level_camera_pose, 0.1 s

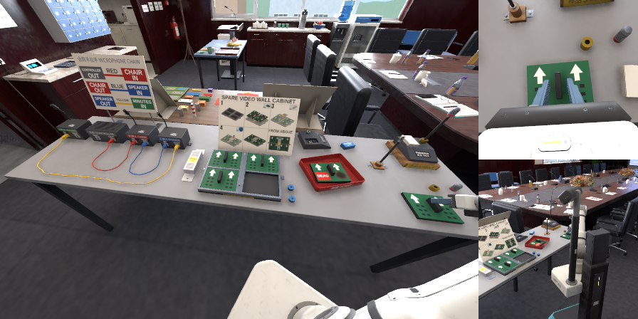R 803 570 323, 8 83 54, 99 0 -14, 34. Base. Camera 1428, 0 71 70, 100 0 0
R701642331508583554599500486034 B500500500

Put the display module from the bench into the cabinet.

R701644331508584554599500486034
